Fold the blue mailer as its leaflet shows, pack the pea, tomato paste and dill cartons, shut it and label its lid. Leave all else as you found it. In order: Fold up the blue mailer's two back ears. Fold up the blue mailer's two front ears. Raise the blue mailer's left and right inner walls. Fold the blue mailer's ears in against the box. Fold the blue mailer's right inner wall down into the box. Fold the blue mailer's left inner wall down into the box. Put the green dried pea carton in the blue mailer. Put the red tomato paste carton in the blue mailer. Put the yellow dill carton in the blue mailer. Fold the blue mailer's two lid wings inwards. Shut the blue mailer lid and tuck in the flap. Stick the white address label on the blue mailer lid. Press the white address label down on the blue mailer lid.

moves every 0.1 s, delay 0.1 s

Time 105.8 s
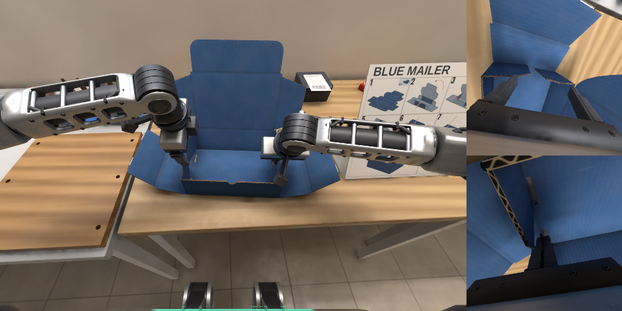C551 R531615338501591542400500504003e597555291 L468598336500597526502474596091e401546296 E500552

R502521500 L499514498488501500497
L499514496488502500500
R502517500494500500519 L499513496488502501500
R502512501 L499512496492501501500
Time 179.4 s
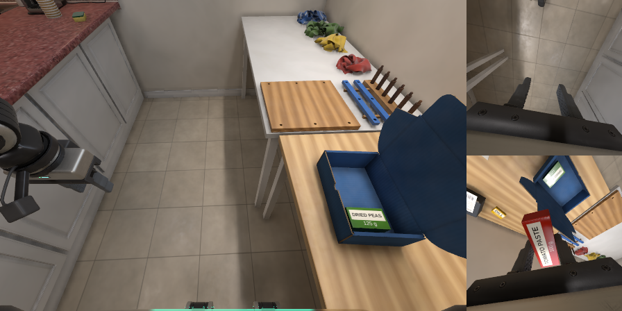C552 R607535284524591534419500558039e624523218 L423594302501599514400500501050e368533247 E500552

L499500500500499500500 B563504561
B559503557
L500500500 B553503551
B546502544
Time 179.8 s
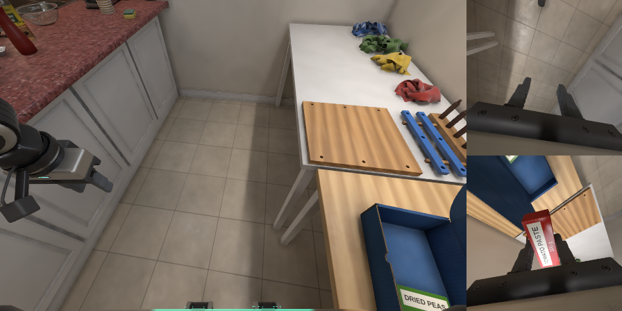C552 R607535283524591534419500558039e624523216 L423594302500599514400500500050e369533246 E500552

B538501537
B530501529
L501499499 B521501521
R500499498 B511500511
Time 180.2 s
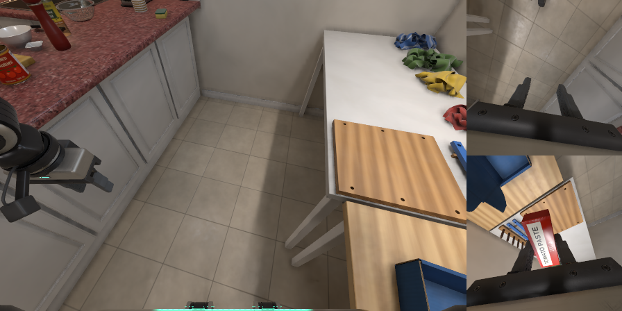C552 R607535283524591534419500558039e624523213 L423594302500599514400500500050e369533246 E500552

R500499497 L501499500500501500500 B503500502
L501499499 B501500493
B503500484
B506499476
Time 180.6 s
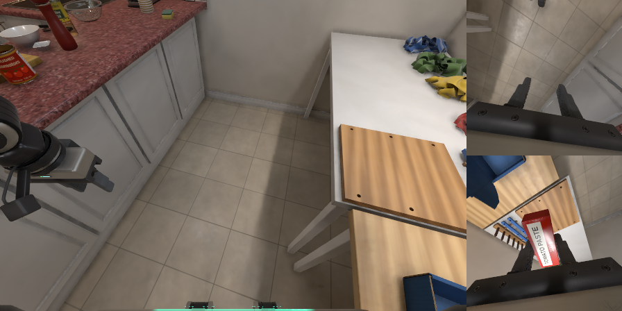C552 R607534283524591534419500558039e624523211 L424594302501599514400500501050e369533249 E500552

B507499468
R501500499 L501500501 B509500460
B510500453
B512500446
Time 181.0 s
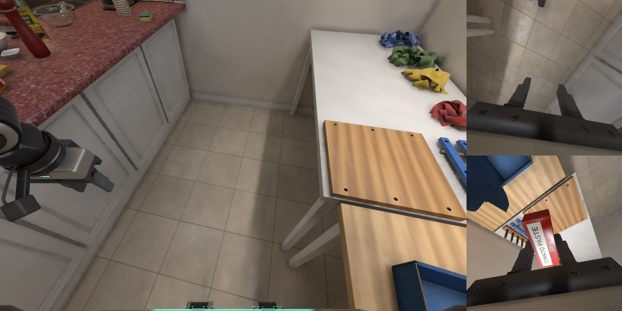C552 R608534283524591534419500558039e624523209 L424594302501599514400500501050e370533251 E500552

B513499440
B514499435
B515499430
B516499425
